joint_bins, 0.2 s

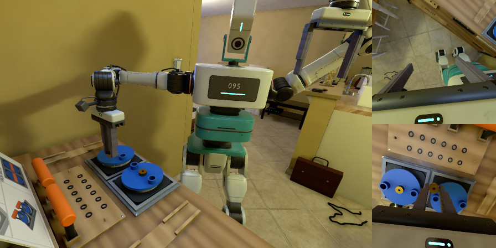R joints 91 99 -87 121 -88 93 -124, 309 -456 916, 1 0 -100, -55 -83 -1, 29. L joints 156 44 -104 98 143 -115 60, 294 220 1249, 0 0 -100, 0 -100 0, 128. Torso joints 328. Base. Camera 866 -182 1272, -93 0 -37, -3 100 7

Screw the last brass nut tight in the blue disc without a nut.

137 159 122 146 128 131 77 40 128 128 128 129 128 129 128 255 129 128 128 128
